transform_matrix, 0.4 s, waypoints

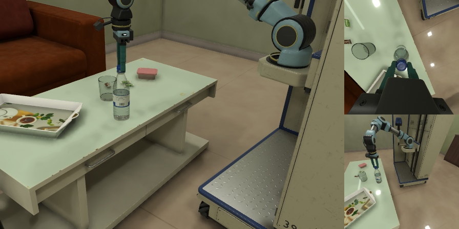R 534 -592 218, 1 0 -100, 41 91 0, 30. Camera 1264 295 630, -67 -57 -47, -67 74 6
matrix: -0.911 0.413 0.007 0.534 0.413 0.911 0.002 -0.592 -0.006 0.004 -1.000 0.218; gripper: 0.030

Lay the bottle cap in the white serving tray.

matrix: -0.906 0.424 0.014 0.534 0.424 0.906 -0.002 -0.592 -0.013 0.004 -1.000 0.242; gripper: 0.000
